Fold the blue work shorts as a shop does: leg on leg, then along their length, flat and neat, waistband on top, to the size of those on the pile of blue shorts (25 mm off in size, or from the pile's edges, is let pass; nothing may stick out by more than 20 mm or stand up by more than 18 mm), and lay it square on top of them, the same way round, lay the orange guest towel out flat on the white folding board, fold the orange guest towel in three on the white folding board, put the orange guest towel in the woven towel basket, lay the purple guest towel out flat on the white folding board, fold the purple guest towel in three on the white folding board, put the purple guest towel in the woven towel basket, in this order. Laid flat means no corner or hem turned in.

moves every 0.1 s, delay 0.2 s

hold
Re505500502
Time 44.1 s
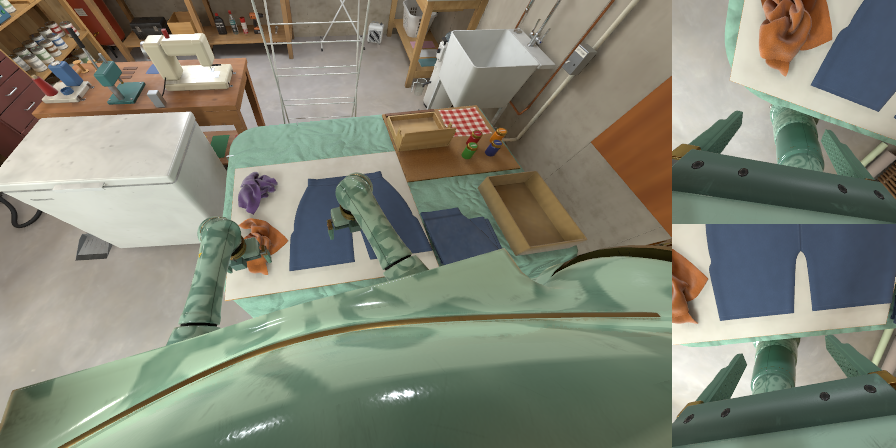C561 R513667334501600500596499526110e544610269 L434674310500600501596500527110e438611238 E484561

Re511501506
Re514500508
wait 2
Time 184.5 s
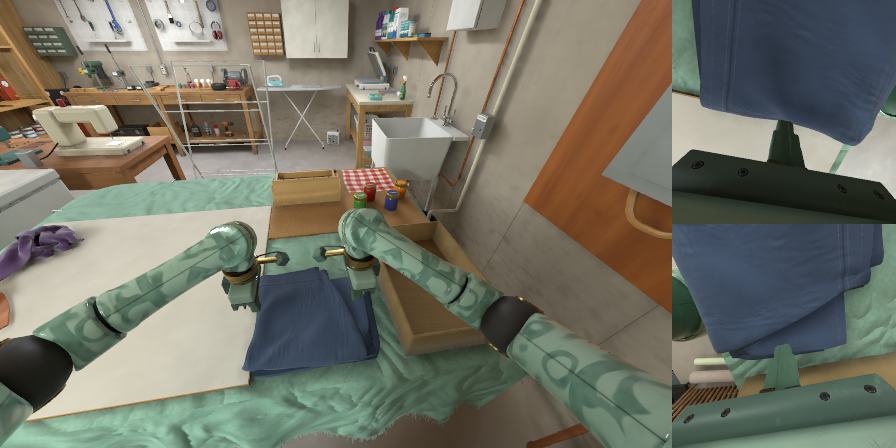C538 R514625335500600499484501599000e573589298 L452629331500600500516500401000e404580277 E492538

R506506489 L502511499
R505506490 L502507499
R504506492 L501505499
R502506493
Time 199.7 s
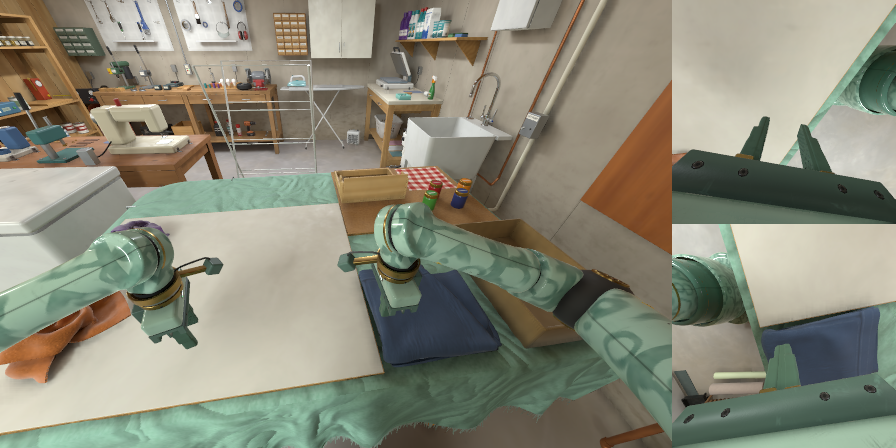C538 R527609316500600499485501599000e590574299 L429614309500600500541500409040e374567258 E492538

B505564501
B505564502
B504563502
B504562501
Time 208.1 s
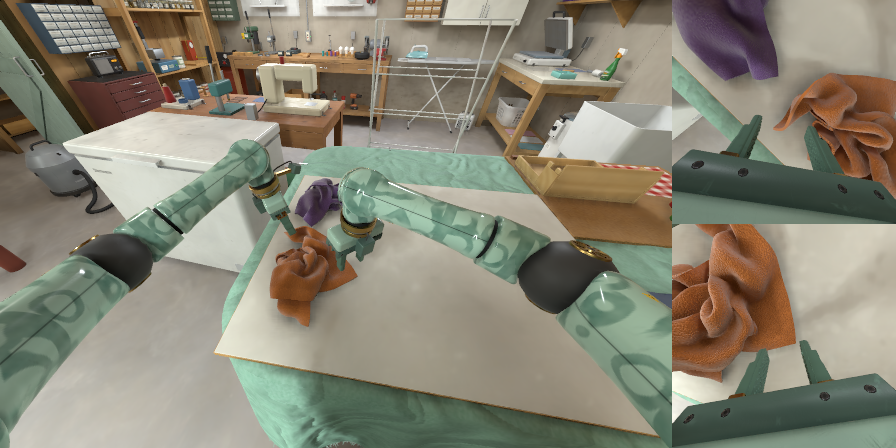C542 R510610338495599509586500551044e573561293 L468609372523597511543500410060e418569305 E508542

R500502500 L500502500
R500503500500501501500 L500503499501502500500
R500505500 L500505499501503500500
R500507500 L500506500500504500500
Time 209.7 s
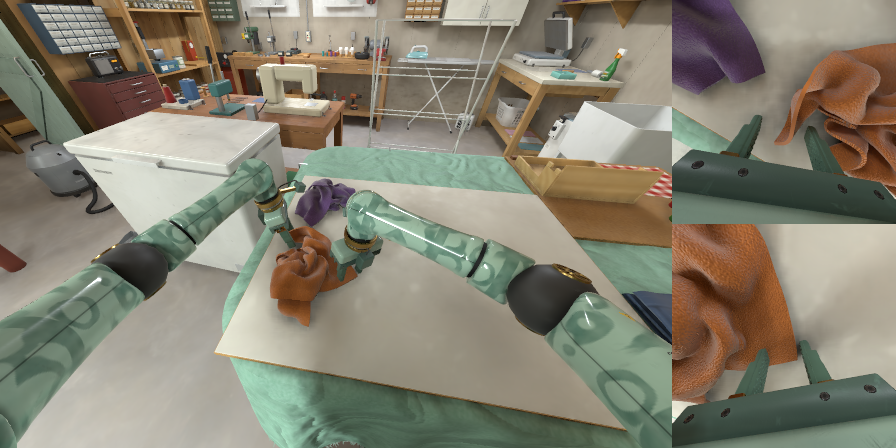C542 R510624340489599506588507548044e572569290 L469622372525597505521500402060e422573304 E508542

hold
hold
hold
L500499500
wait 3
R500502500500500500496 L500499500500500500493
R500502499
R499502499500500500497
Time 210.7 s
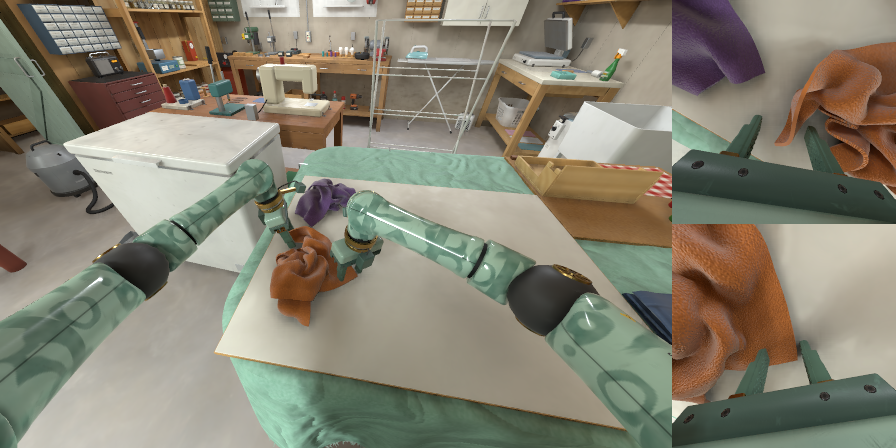C542 R510624340489599506588507548044e572570290 L469622372525597505520500402060e422573305 E508542

hold
hold
R499502499499500501495 L500500500500500500494
hold
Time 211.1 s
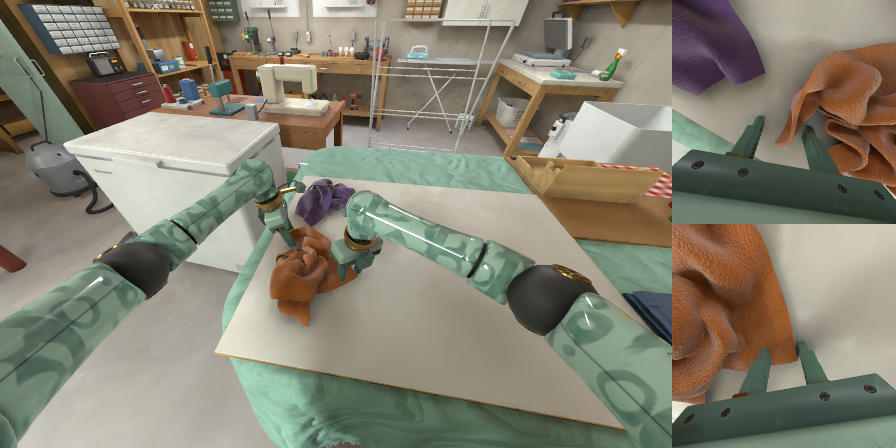C542 R510624340489599506588506548038e572569290 L469622372525597505520500402053e422573305 E508542

R499502499500500500500
R499502499500500500494 L500500500500500500493
hold
L500499500
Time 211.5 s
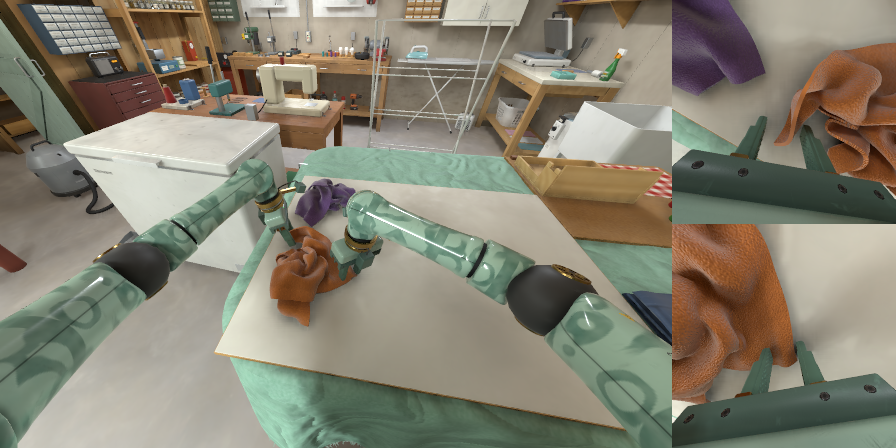C542 R510624340489599506587507548034e572569290 L469622372525597505520500402047e423573305 E508542

R500502499
R499502499500500500496 L500499500500500500493
hold
hold
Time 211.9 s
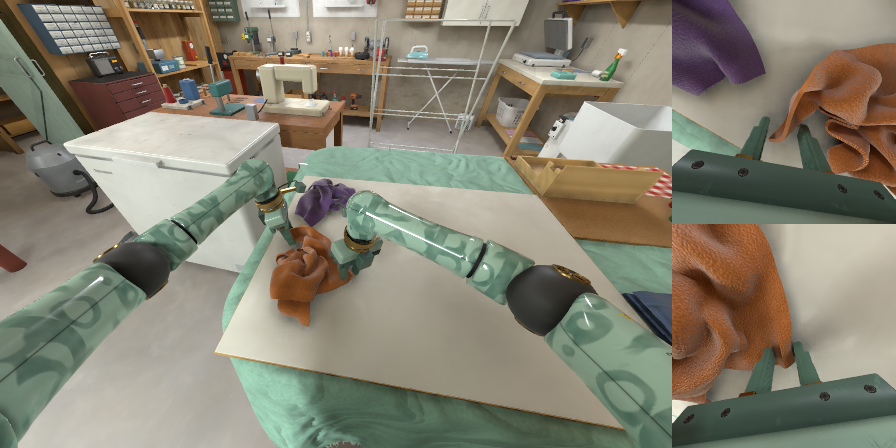C542 R510624339488599505587508548024e572570290 L469622372525597505520500402033e423573305 E508542

hold
R500502500501501500494 L500500500501500500491
R500502499
R500502500500500499500
R500502500
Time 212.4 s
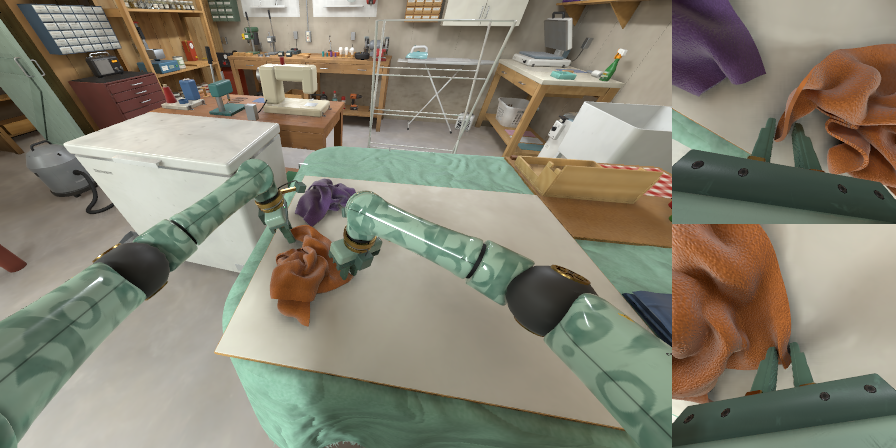C542 R510624339488599506588508548018e572570290 L469622373525597506520501402024e423573305 E508542

hold
R500502500501500500495 L500500500500500500495
hold
R501502500
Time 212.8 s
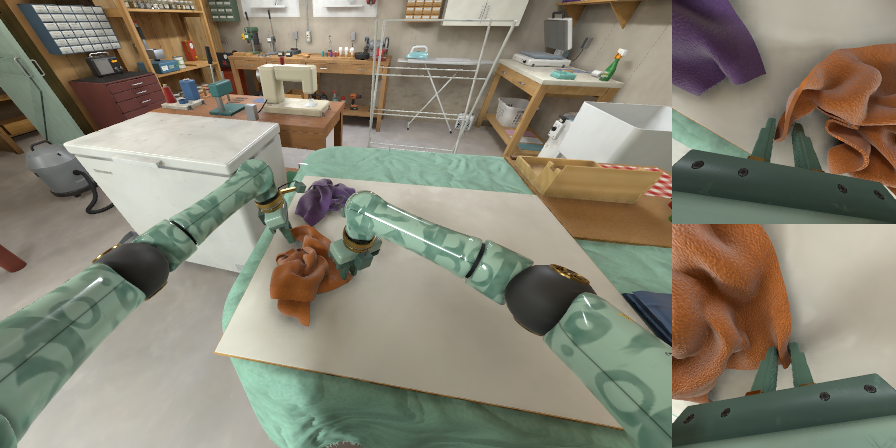C542 R509624339488599505587508548014e571570290 L469622373525597506520501402019e422573305 E508542

hold
hold
R501502500500500499496 L500499500500500500492
R500502499
L500500500
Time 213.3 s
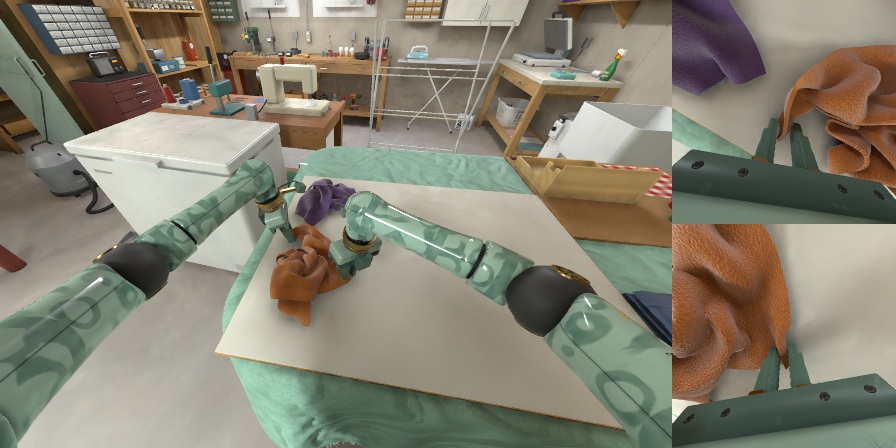C542 R509624339488599506587508548014e572570290 L469622373525597506520501402019e423573305 E508542

hold
R501503500500500500497 L500500500500500500496
R500503500500500500497
hold
hold
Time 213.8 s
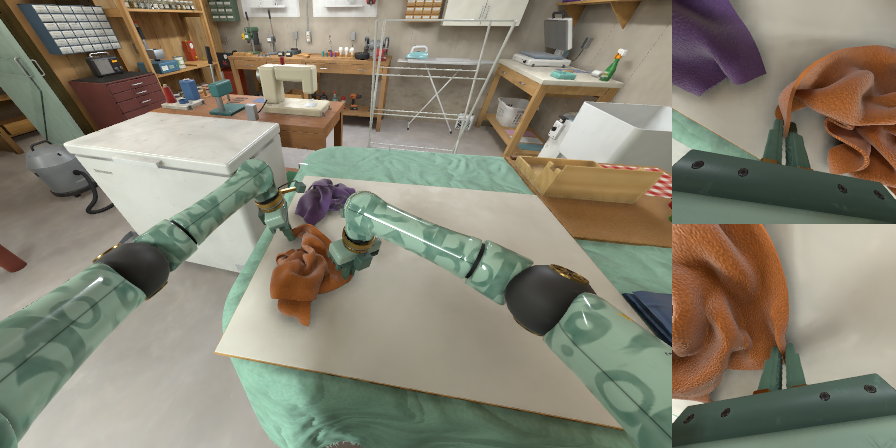C542 R509624339488599506587508548007e571570290 L469622373525597506520501402006e423573305 E508542

R500503499
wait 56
L500501500
hold
hold
R500498500500499499500 L501496500
R501494500500498499500 L501492500500501500500
R502490500501498499500 L501489499
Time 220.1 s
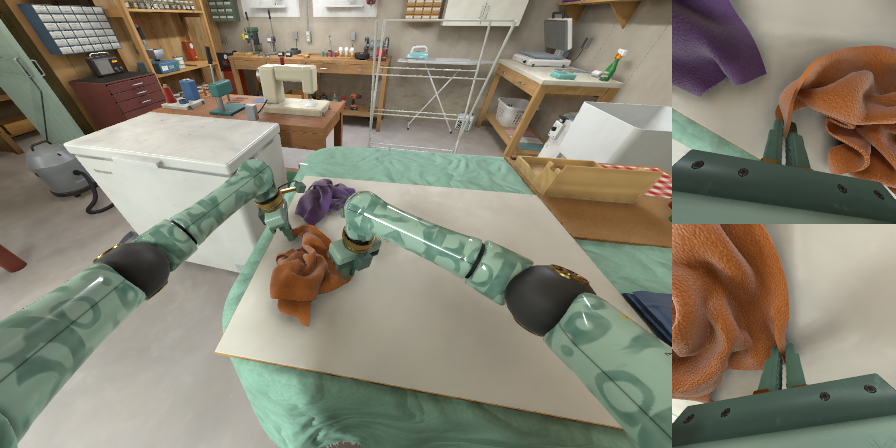C542 R509624339488599506587507548007e571570290 L469622373525597506520501402006e423573305 E508542

R503488500501498499500 L501488499500501500495
R503487501501497499500 L501487499500501500500
R503486502501497499500 L502487499
R504485501501497499500 L502486498500502500500
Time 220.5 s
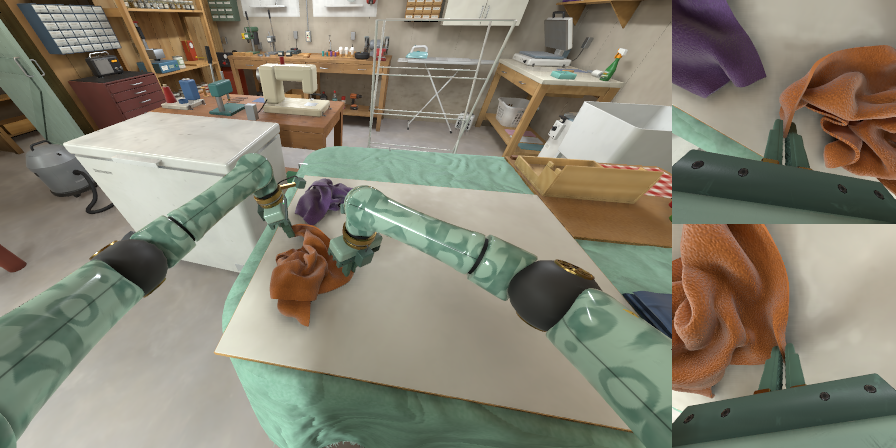C542 R510620339490599506586506550006e572567291 L469618373525597506519501402004e422571305 E508542

R504484501501496499500 L502484498
R504483501500496499500 L502482498500502500500
R505481502500496498500 L502481498
R506480502501495498500 L503480498499502500500
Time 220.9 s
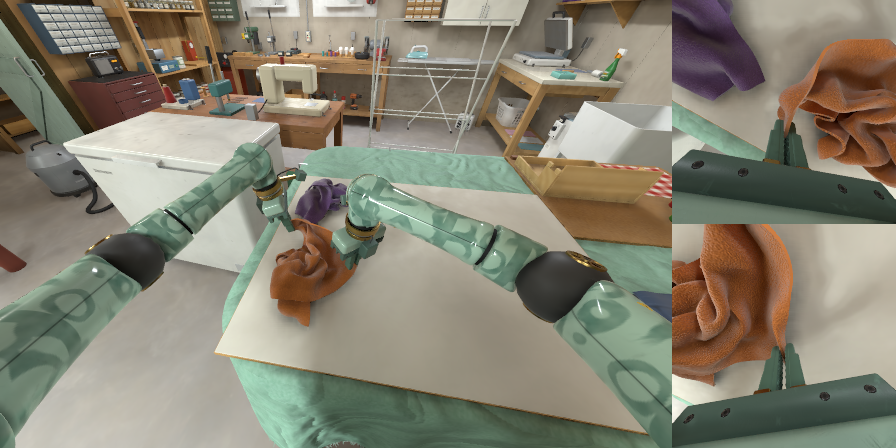C542 R511614340491599507583504555006e573564292 L470612372526597505517501401003e422569306 E508542

R506477502502494498500 L503478498500502500500
R508476502502494498500 L504477498501502500500
R509474503502493498490 L504475497502503501500
R511473504503492498500 L505472497504503501500
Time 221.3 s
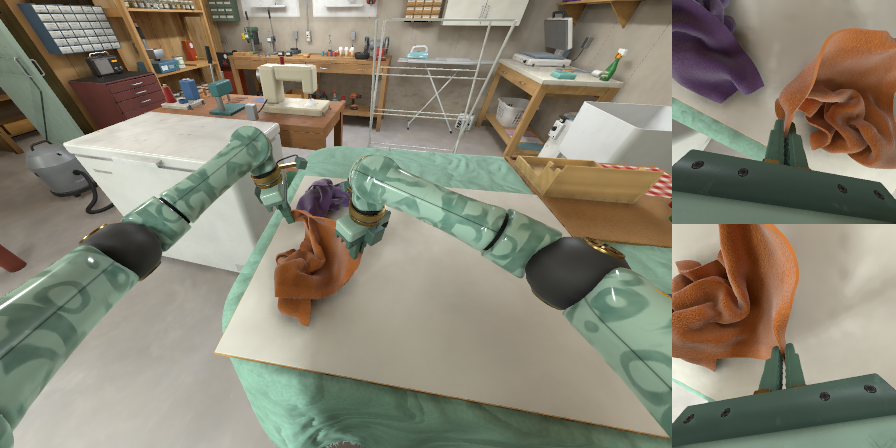C542 R514605341493599508579501561006e575558293 L471603371526597504514500401003e421565308 E508542

R512472504504491497500 L505471497505503501500
R514470505505490497500 L506469496505503501500
R515468506505490497500 L508468495506503502500
R517468506505489497500 L509467494506503502500
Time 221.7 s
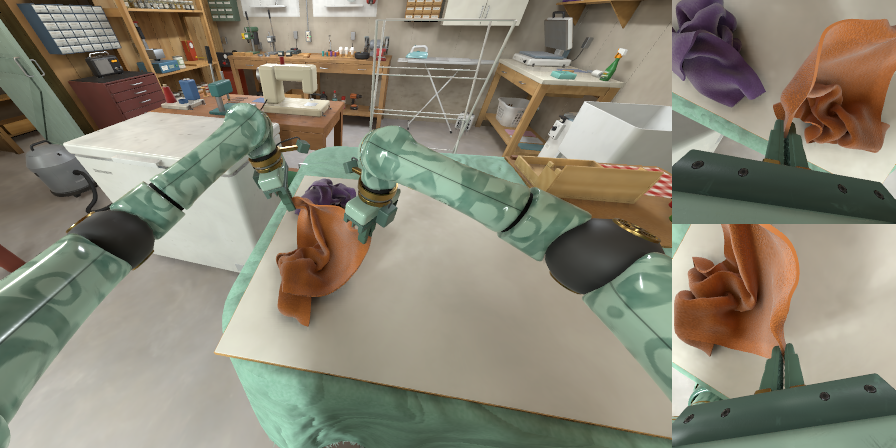C542 R518595343495599511572496569005e578551294 L473593370525597508511505401003e420560309 E508542

R518467505506489497500 L509466494506503501500
R518465505506489497500 L509465495507504501500
R519464506506488496500e510486497 L509463495507504502500
R518463506506488496500e509487497 L509462494507504502500
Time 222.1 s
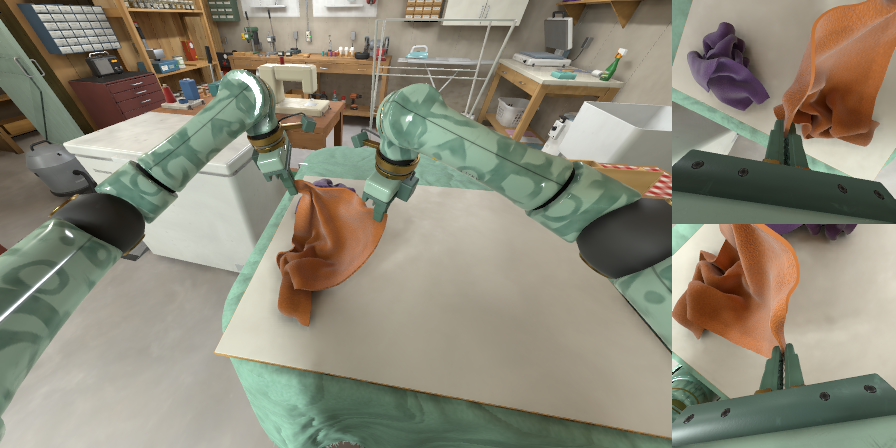C542 R526579346497598519558486580004e583544293 L477577368523596516506515401003e420553310 E508542

R517463505506488496500 L509462495508503502500
R516461504509490496500 L509461495510503501500
R515460504512492497500 L508460496513503500500
R514461504513493497500 L507461496514503500500
